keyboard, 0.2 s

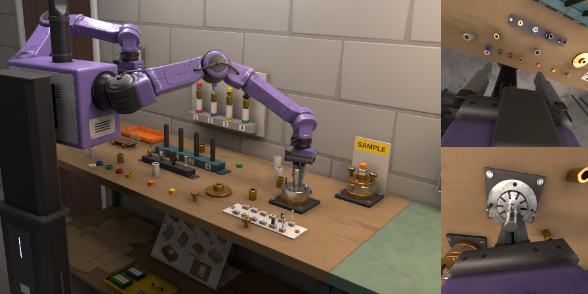R 276 574 1471, 0 100 0, -92 0 39, 8. L -333 338 1757, 0 100 0, 85 0 -53, 94. Base. Camera 646, 1 30 95, 100 -2 0

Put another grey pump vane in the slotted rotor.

R> r1 z9
